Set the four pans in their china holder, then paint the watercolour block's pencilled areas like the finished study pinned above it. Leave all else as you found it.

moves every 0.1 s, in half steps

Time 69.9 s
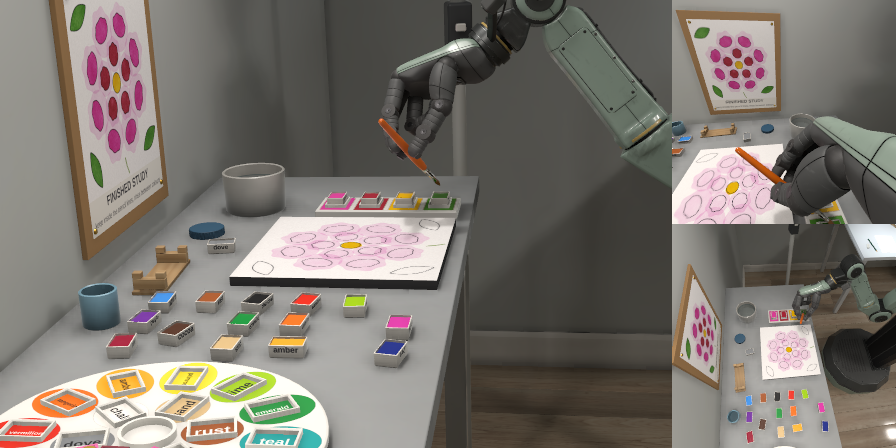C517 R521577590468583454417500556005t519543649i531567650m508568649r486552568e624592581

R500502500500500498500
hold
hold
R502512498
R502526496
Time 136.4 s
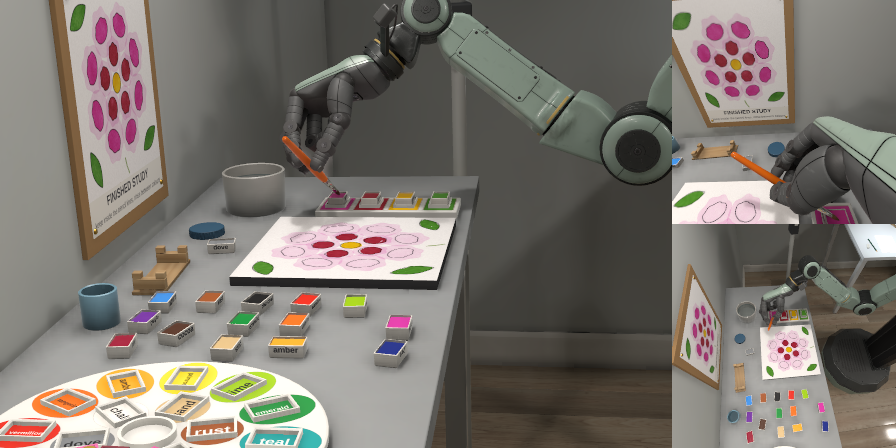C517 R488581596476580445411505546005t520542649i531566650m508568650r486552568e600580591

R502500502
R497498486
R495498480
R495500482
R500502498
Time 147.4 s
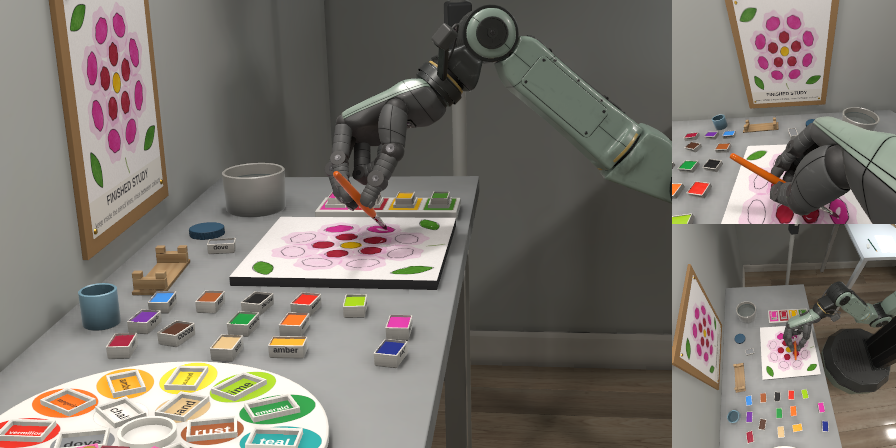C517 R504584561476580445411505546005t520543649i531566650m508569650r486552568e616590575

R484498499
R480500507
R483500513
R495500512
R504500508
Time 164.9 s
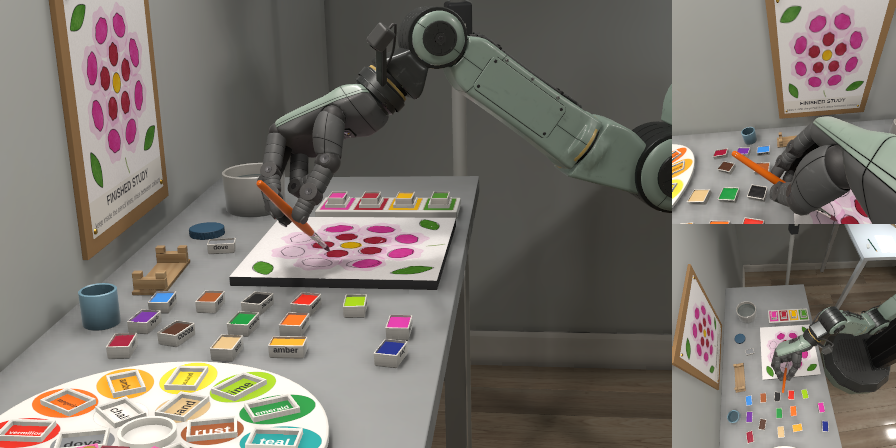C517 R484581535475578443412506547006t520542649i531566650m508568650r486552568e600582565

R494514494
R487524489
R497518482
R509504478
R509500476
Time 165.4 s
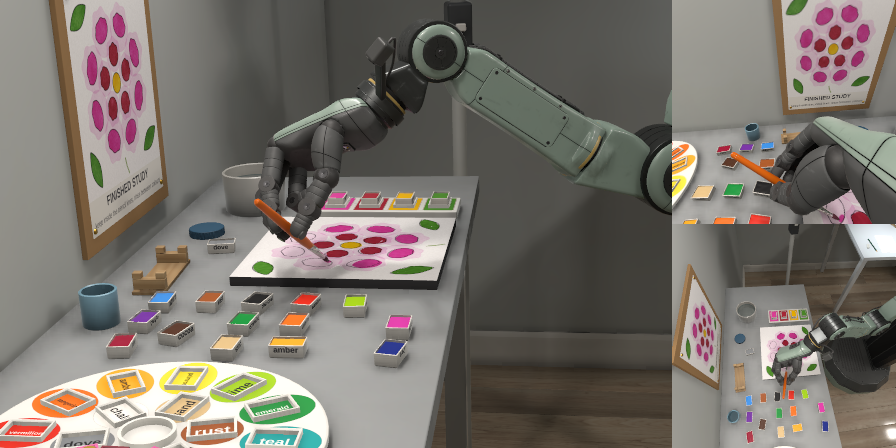C517 R484584531475578443412506547005t520543649i531566650m508568650r486552568e601582564

R497500478
R481500485
R474500493
R476500503
R482500509t502517494i498488495
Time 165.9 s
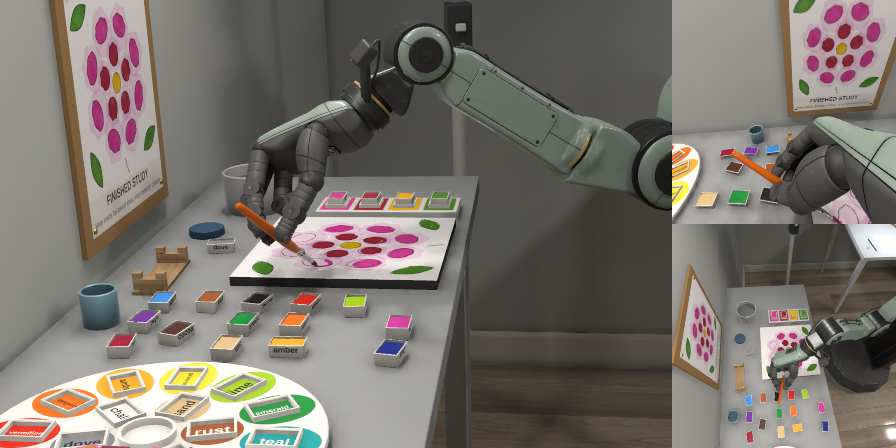C517 R479584529475579443412506547005t521542649i531566650m508568650r486552568e597580562

R485500511
R485500515
R489500521
R497500524
R509500520
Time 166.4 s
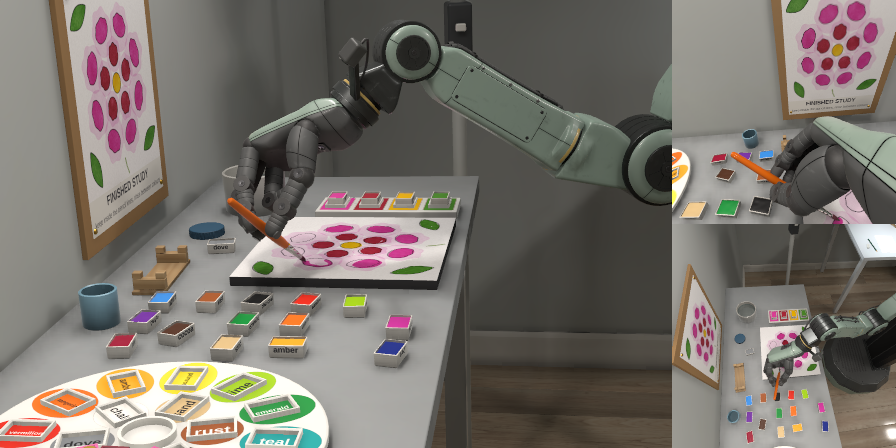C517 R477584534475578443412506547005t520542649i532566650m508568650r486552568e595579564

R519500513
R524500505
R524500497
R519502487
R515502481
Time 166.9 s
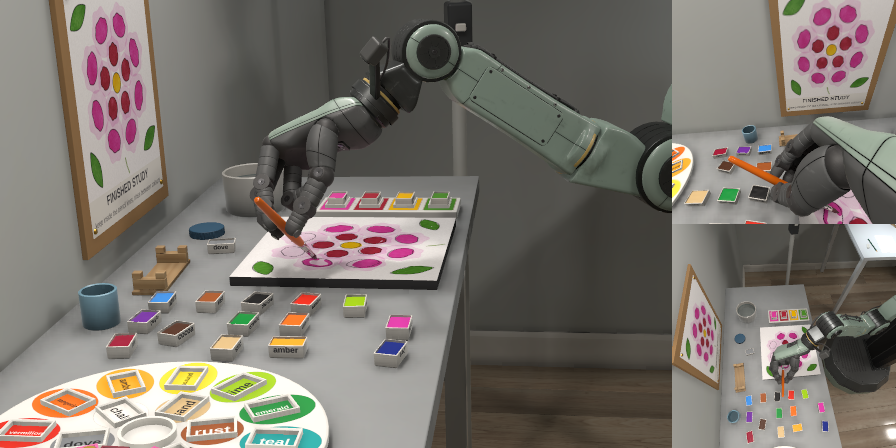C517 R482584533474578443412506547006t519542649i532565650m509569650r486552568e600582564

R511502479t504518495i497490496m499493497
R503500478
R491500484
R482500493
R478500501
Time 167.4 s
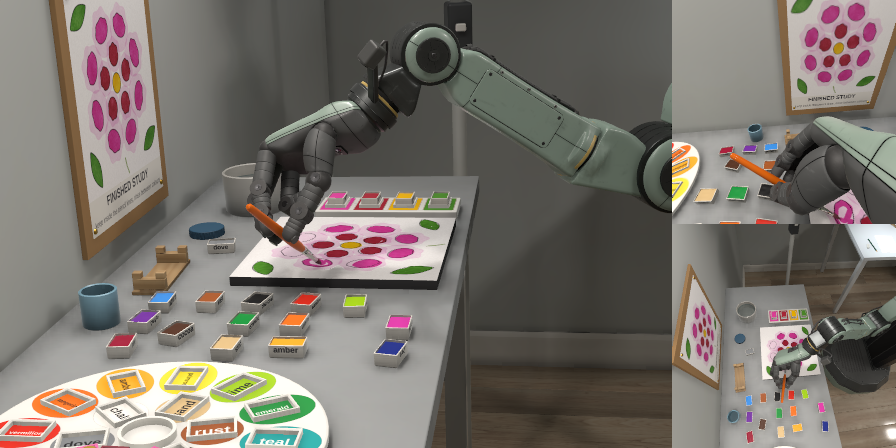C517 R481584529475579443412506547006t520542649i531566650m508568650r486552568e599581562

R478498507
R481500515
R487500521
R501500520
R513500513
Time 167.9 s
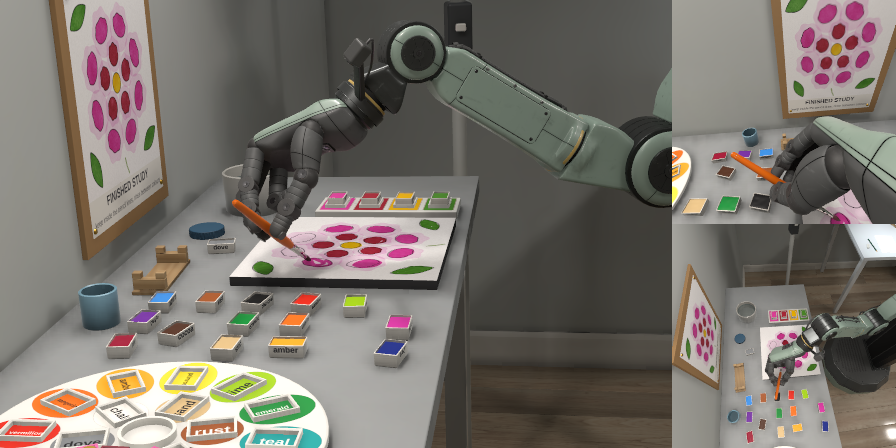C517 R478584534475578443412506547006t520542649i531566650m508568650r486552568e597580564

R520500501
R524500491
R519500483
R511500481
R497500488
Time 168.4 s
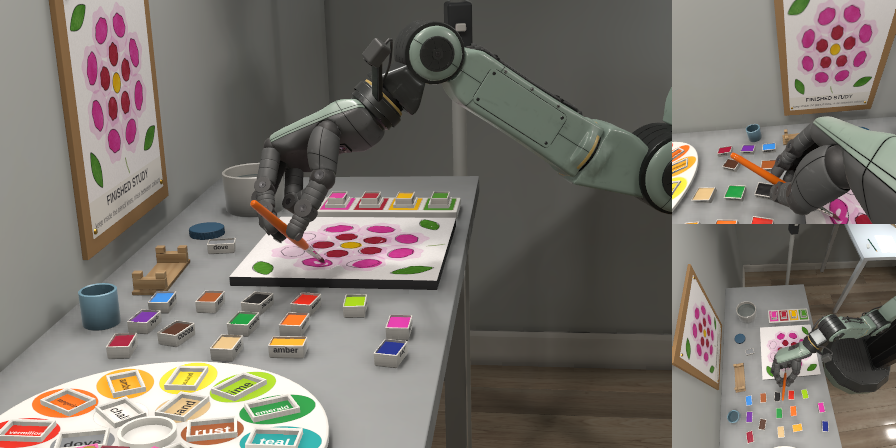C517 R483584530475578443412506547006t520542649i531566650m508568650r486552568e600582563

R486502497
R480500503
R482500509
R491500512
R501500512
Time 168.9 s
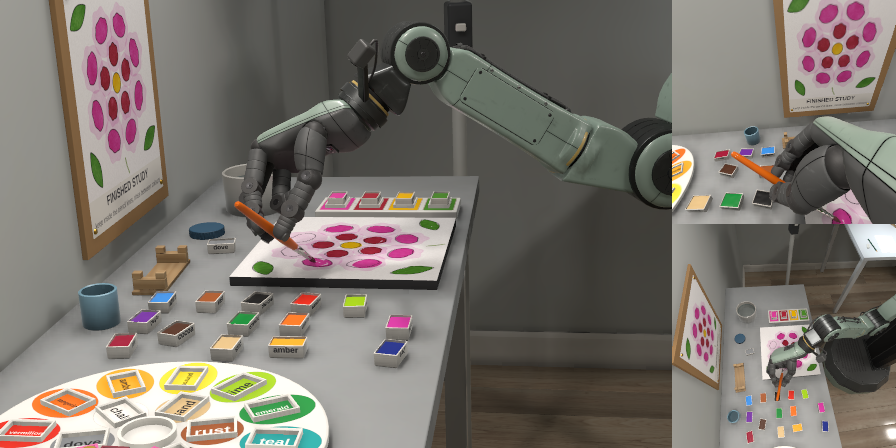C517 R479584532475578443412506547006t520542649i531566650m508568650r486552568e597580563

R512500501
R520498491
R514490495
R504484508
R492482530500498500500
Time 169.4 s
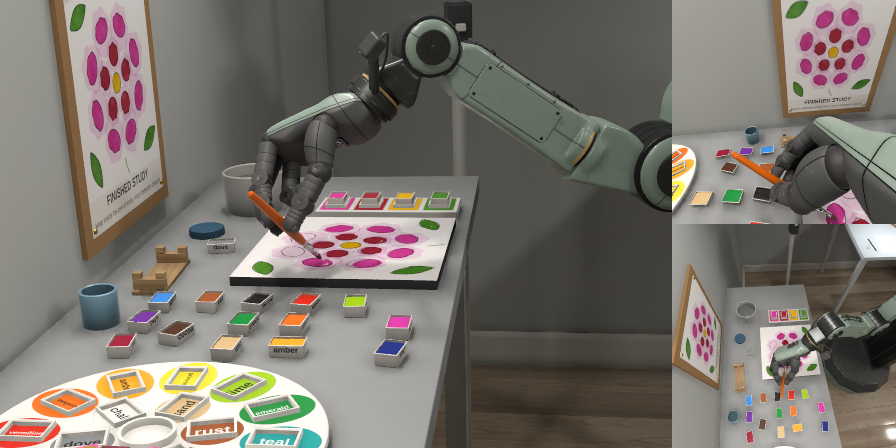C517 R482582533475578443412506547006t520542649i531566650m508568650r486552568e599581564

R483486551
R479492559
R481498553500500502500
R488500533
hold
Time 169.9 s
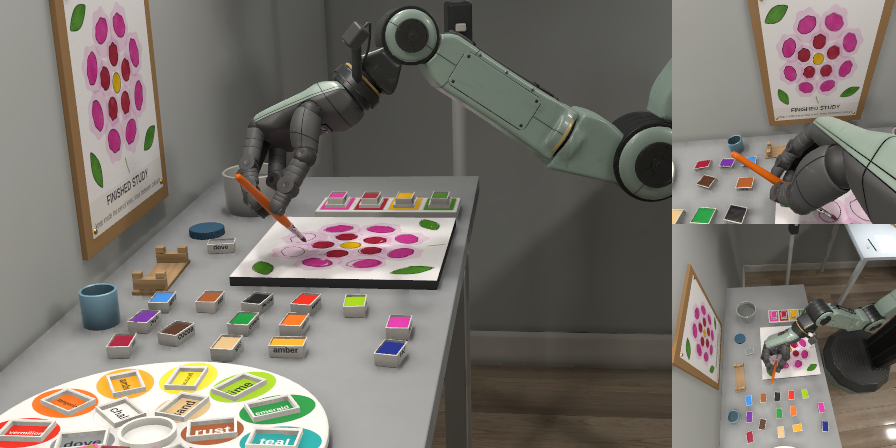C517 R477581545475578443412505546006t520542649i531566650m508568650r486552568e595579569

R500500500500500500500
hold
R500502498
R494512492
R489522487
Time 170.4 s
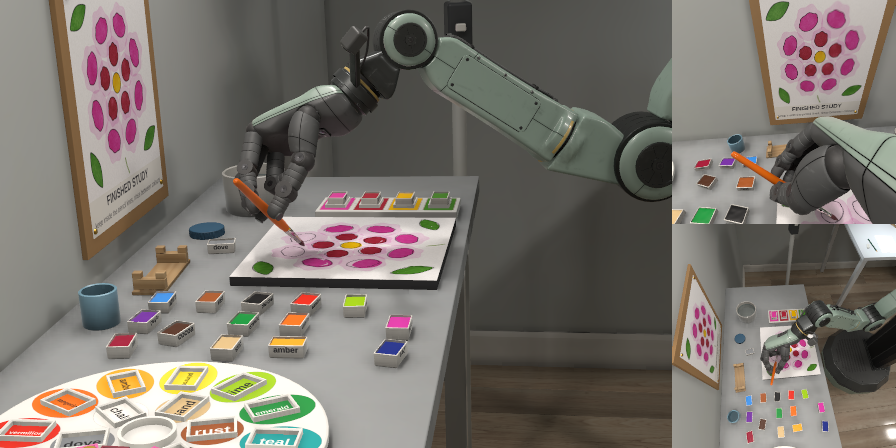C517 R476583544475578443412505546006t520542649i531566650m508568650r486552568e595579569

R491518480
R495506476
R491500478
R483500485
R478500497
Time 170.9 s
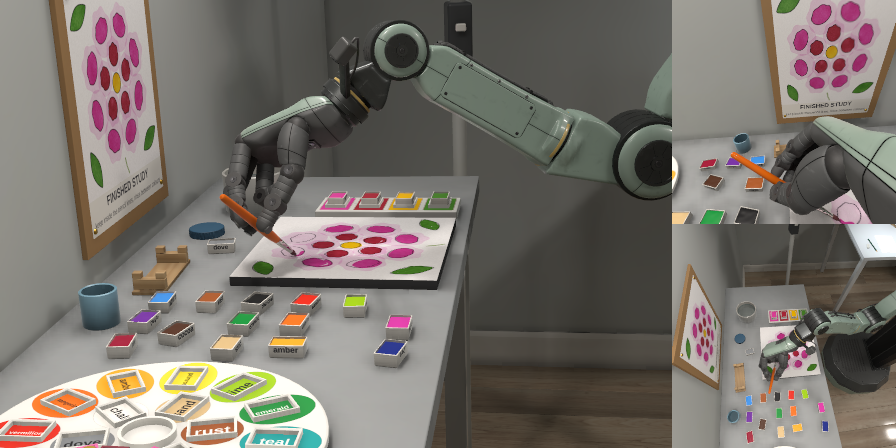C517 R473584539475578443412505546006t520542649i531566650m508568650r486552568e594578567

R476500509
R483500519
R491500522
R497498522
R499500520
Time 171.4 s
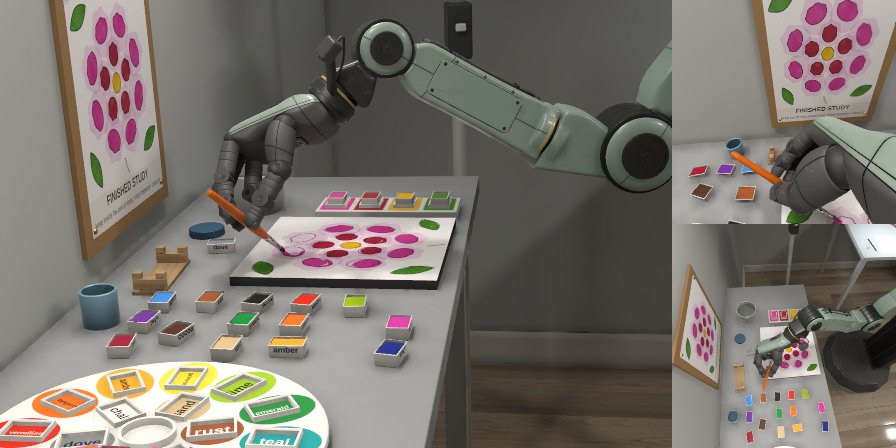C517 R470584544475578443412505546006t520542649i531566650m508568650r486552568e591576568

R505502520
R513500521
R521500513
R526500501
R521500487
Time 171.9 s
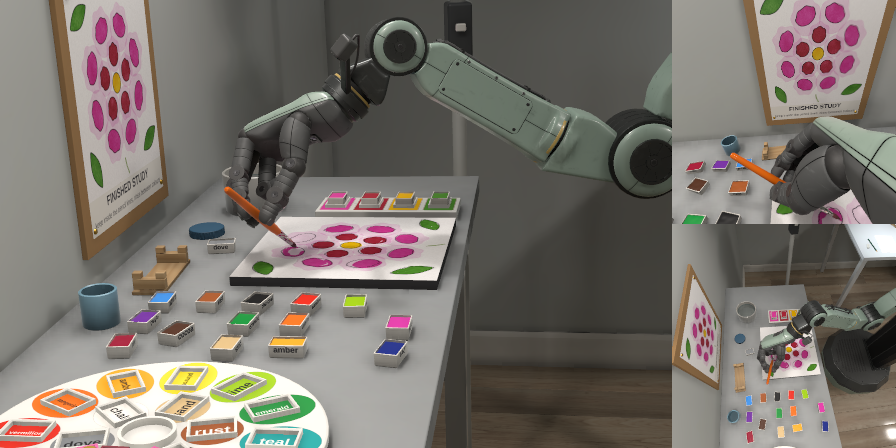C517 R474584547474578443412505547006t520542649i531566650m508568650r486552568e594578570

R515500477
R507502476
R499502476
R491500478
R485500485
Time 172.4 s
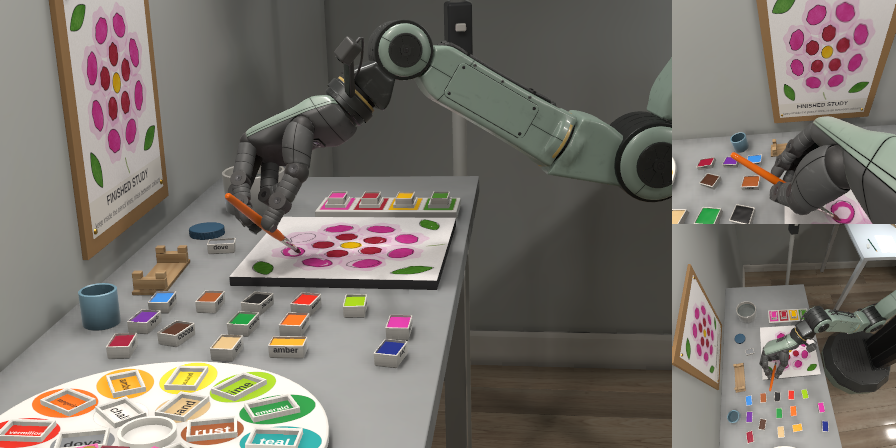C517 R474584541475578443412505547006t520542649i531566650m508568650r486552568e595579567

R482500493
R482498505
R485498515
R491500522
R499502526
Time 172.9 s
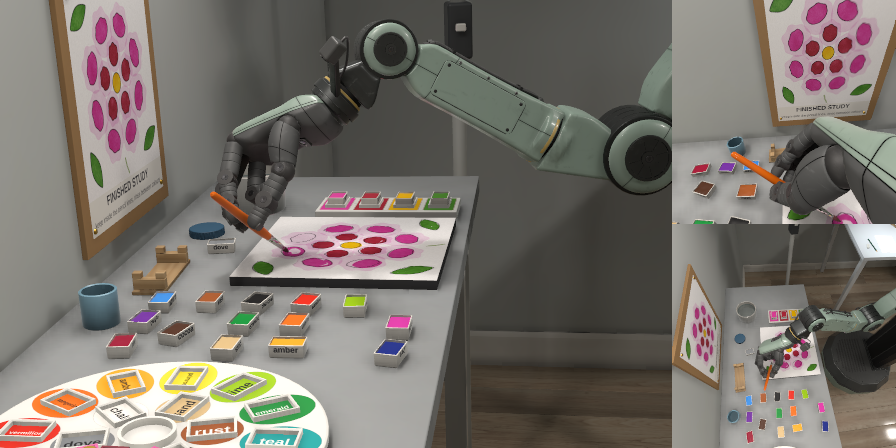C517 R471584544475578443412505546006t520542649i531566650m508568650r486552568e592577568

R507500524
R515500513
R518502501
R515500487
R509500480
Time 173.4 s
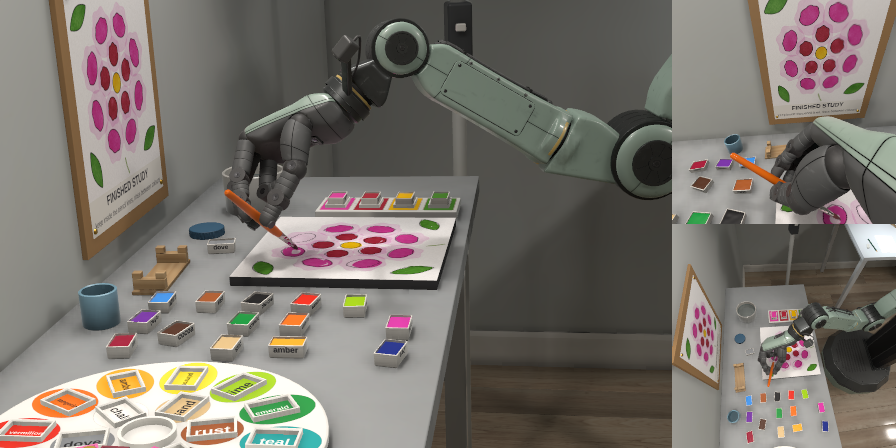C517 R474584544474578443412505547006t520542649i531566650m508568650r486552568e594579569

R501500476
R493500478
R488500493
R486500505
R491500514t503519494m500495498
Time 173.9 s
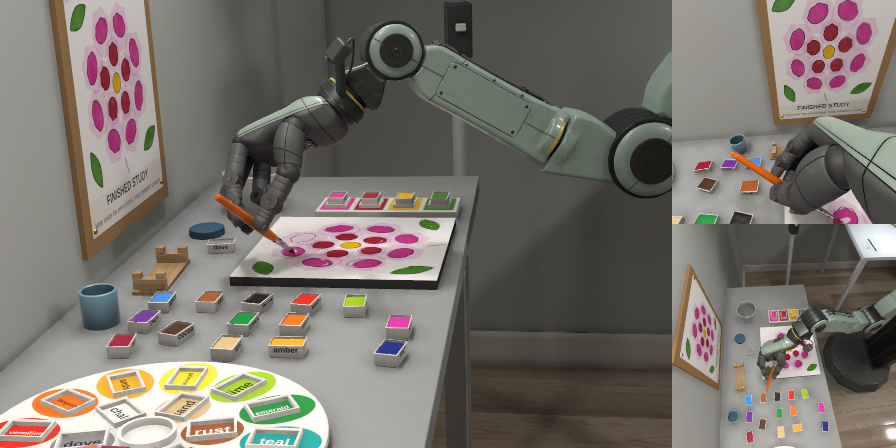C517 R472584542475578443412505546006t520542649i531566650m508568650r486552568e593578568

R495498518
R503500516
R508500510
R510502494
R507498482
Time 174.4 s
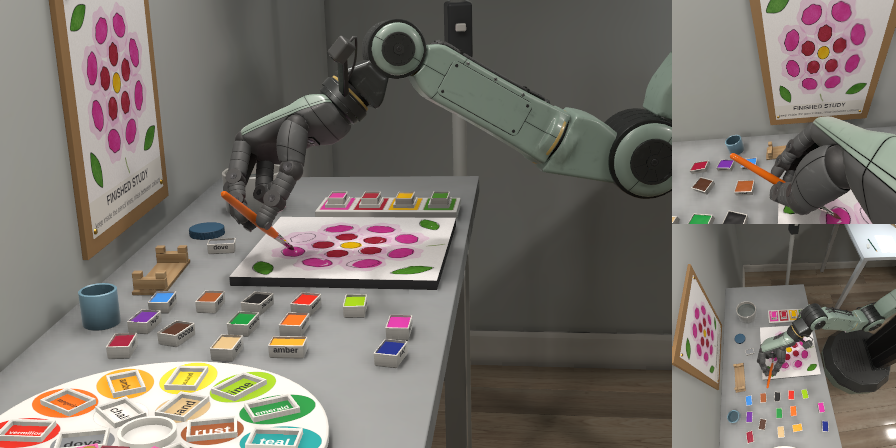C517 R473584544475578443412505546006t520542649i531566650m508568650r486552568e594578569

R503490490
R504484508
R512482533
R521484553
R525492561498498500500
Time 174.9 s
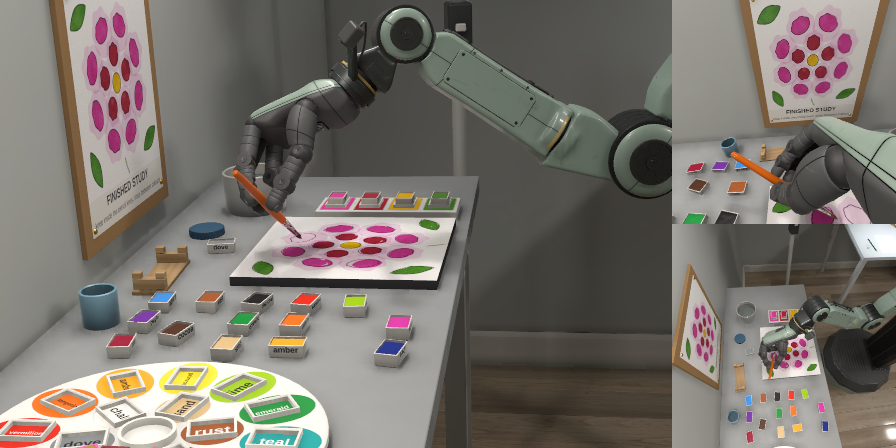C517 R476580551474578443412505547006t520542649i531566650m508569650r486552568e594579571

R523500557
R512502533
R502500510500500500500
hold
hold
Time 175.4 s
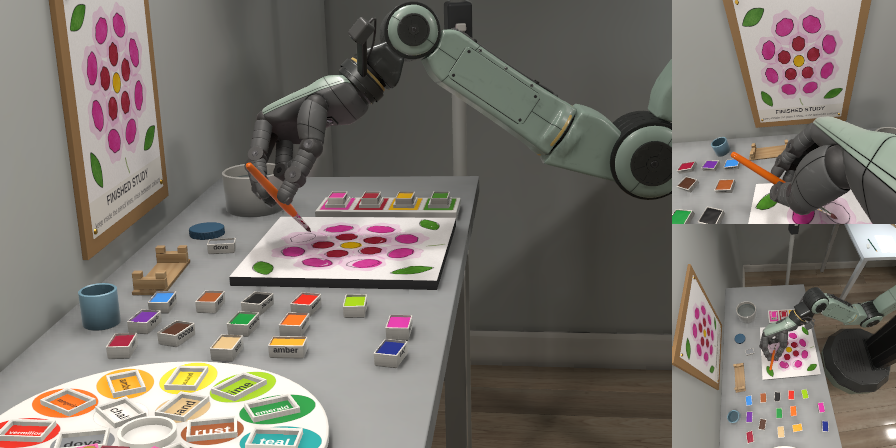C517 R479581557475578442411505546006t520542649i531566650m508569650r486552568e597580574

R496512494
R491522488
R485518485
R479506485
R476500493
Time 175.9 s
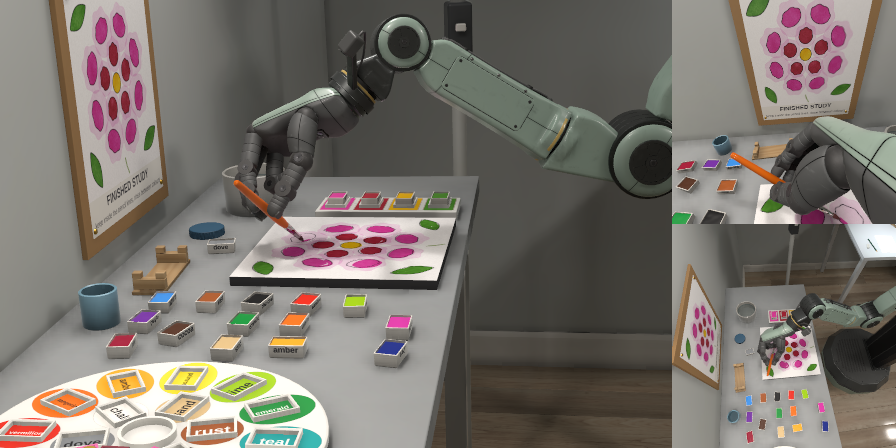C517 R475584554475578443411505546006t520542649i531566650m508568650r486552568e596579573

R478498503
R487500515
R493500524
R503500524
R511500519
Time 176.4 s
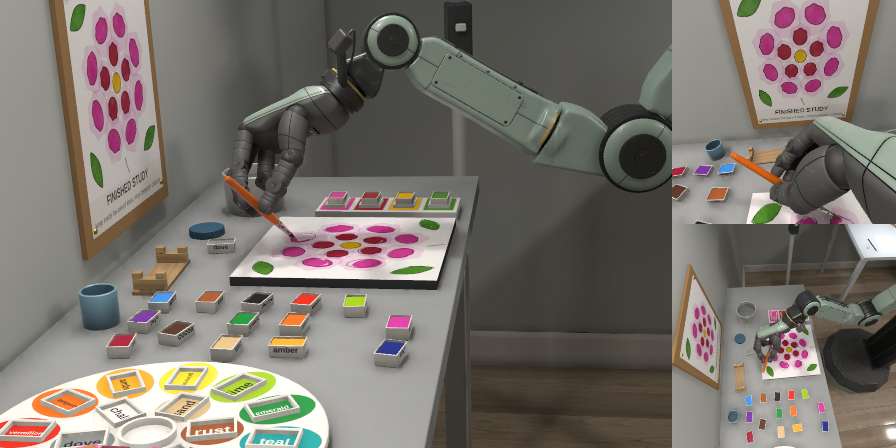C517 R473584558475578443411505546006t520542649i531566650m508568650r486552568e593578575

R513500517
R513500515
R521502511
R526502505
R522500493
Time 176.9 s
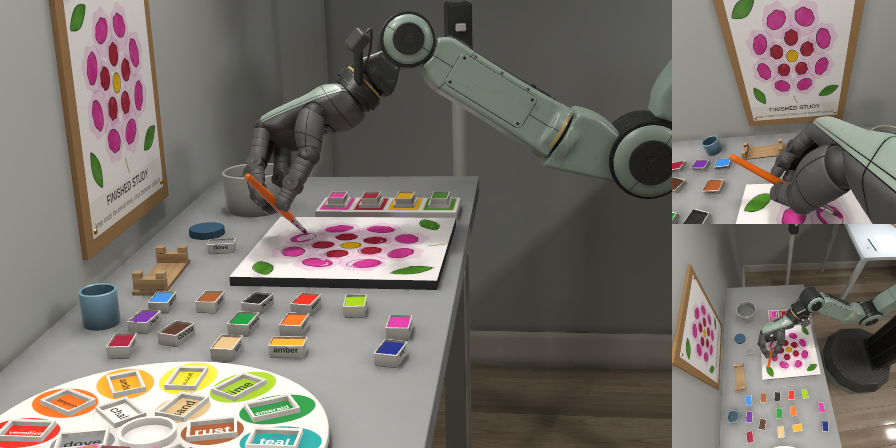C517 R478584561474578443411505546006t520543649i531566650m508569650r486552568e597580576

R513500481
R503502476
R493500476
R485500481
R481500485
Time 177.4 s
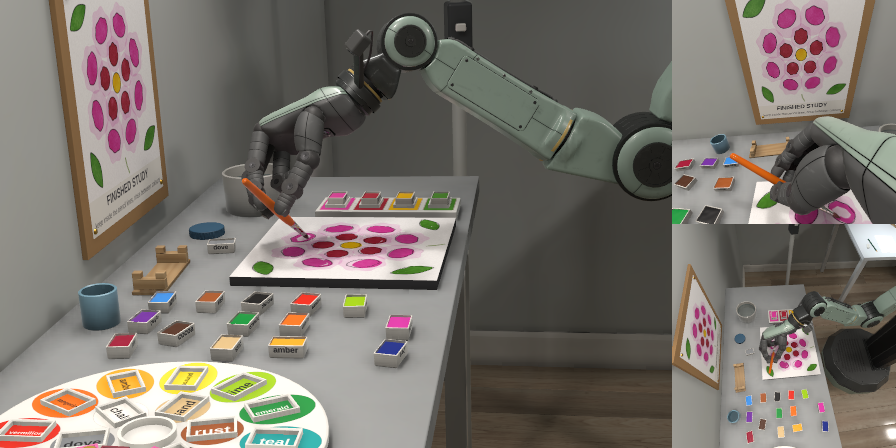C517 R477584555475578443411505546006t520543649i531566650m508569650r486552568e597580574

R478500491
R478500497
R484500507
R495500516
R503500522
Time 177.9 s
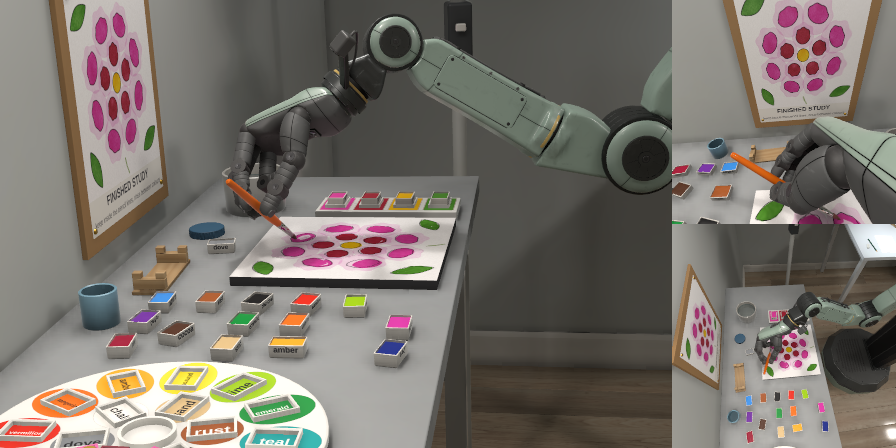C517 R473584557475578443411505546006t520542649i531566650m508568650r486552568e594578574

R511500521
R519500517
R523500513
R518500501
R509500488
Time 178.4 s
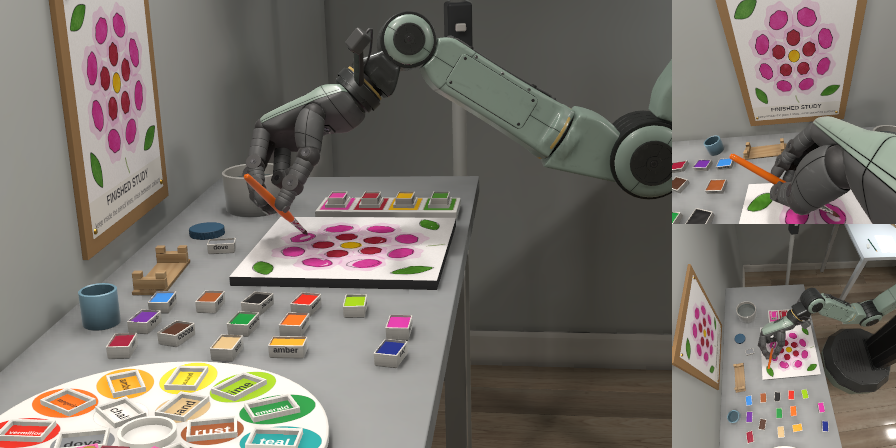C517 R478584559474578443411505546006t520543649i531566650m508569650r486552568e597580576

R499502480t504519494m499493497
R489502479
R483500483
R482500491
R488498503
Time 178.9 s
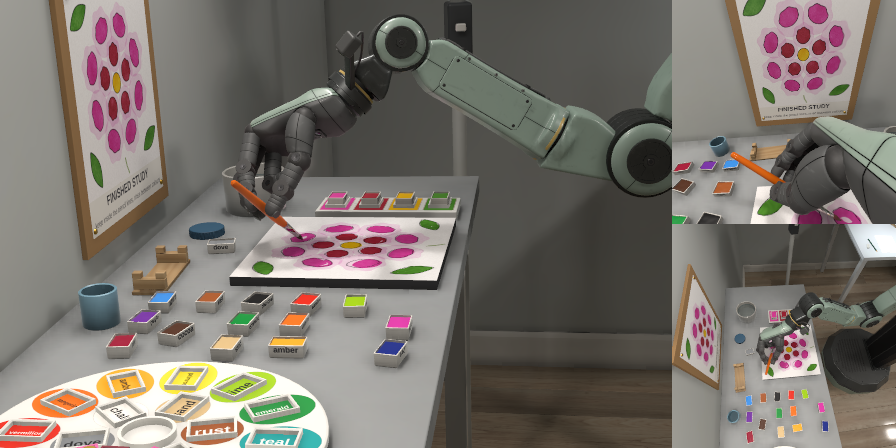C517 R475584555475578443411505546005t520542649i531566650m508568650r486552568e595579574

R497500512
R505500516
R511500515
R514500509
R512500503
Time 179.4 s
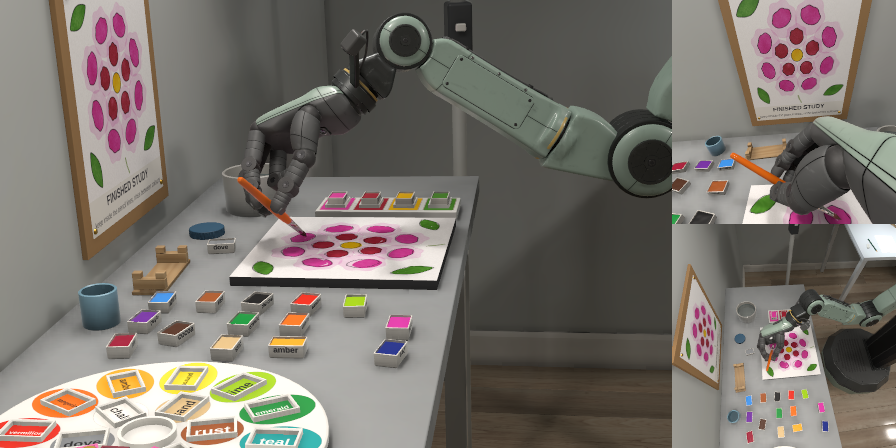C517 R477584559475578443411505546005t520542649i531566650m508568650r486552568e596580575

R500500492
R489498485
R494490492
R502482504
R504476508
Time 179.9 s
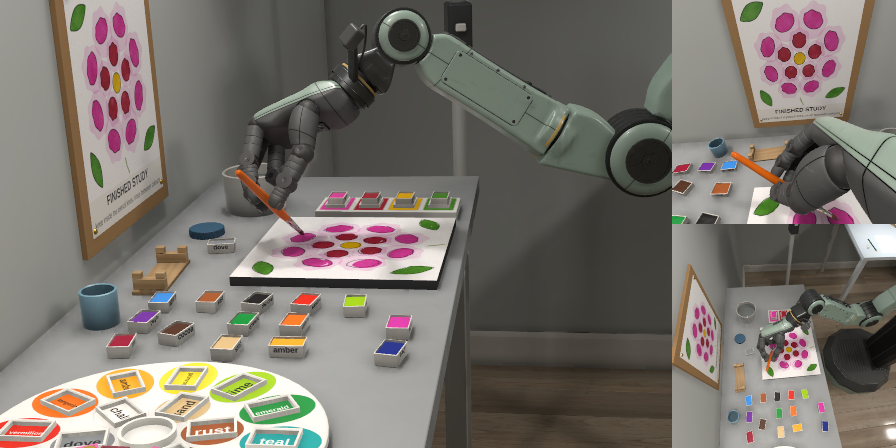C517 R476582557475578443411505546005t520542649i531566650m508568650r486552568e595579575

R504474504
R502484500
hold
hold
hold
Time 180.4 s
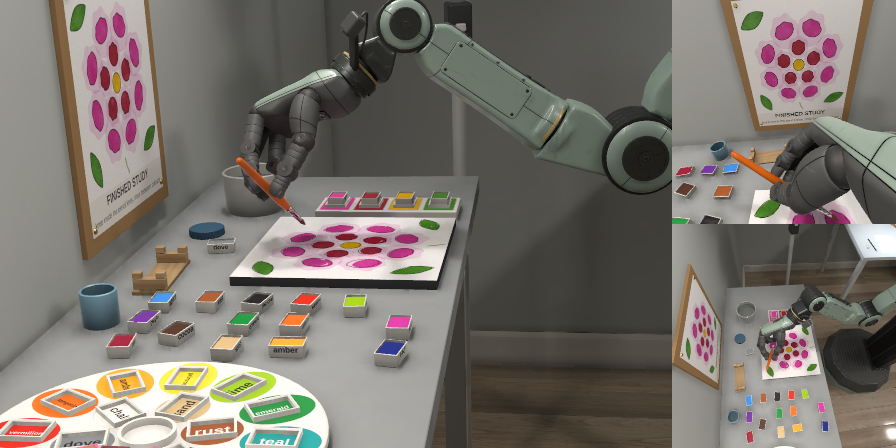C517 R476579558475578443411505546005t520542649i531566650m508568650r486552568e594578575

R507486490
R517474475502498500500
R530474450504498500500
R539480430504498498500
R546492416
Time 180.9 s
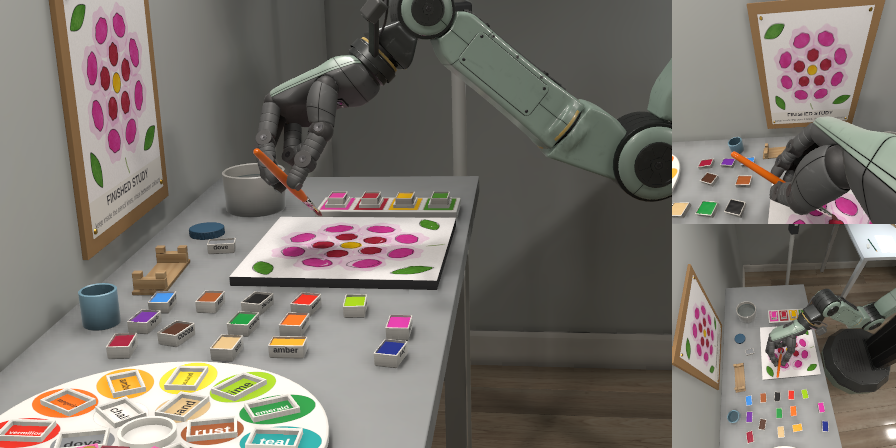C517 R484574546475579444411504545005t520542649i531566650m508568650r486552568e596580570

R548502412
R546514418496500500500
R539522432494502502500
R524530457494502502500
R511532479
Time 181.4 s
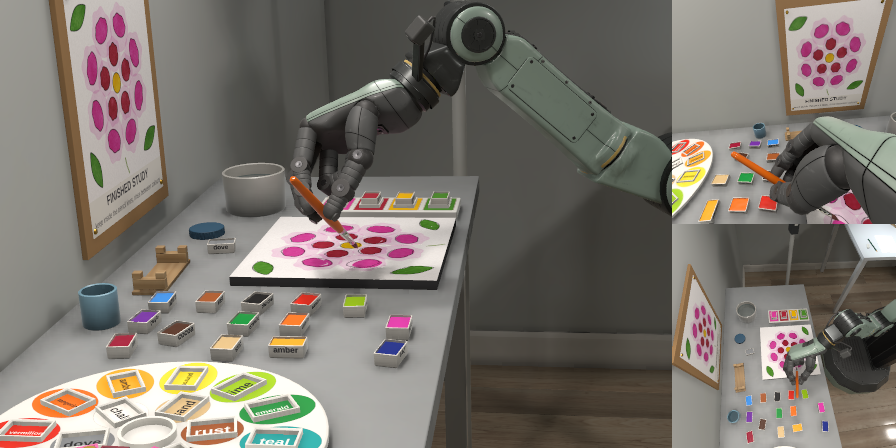C517 R494579528474577442412505546005t520542649i531566650m508568650r486552568e606585563

R502520494
R500508500
hold
hold
R496510494
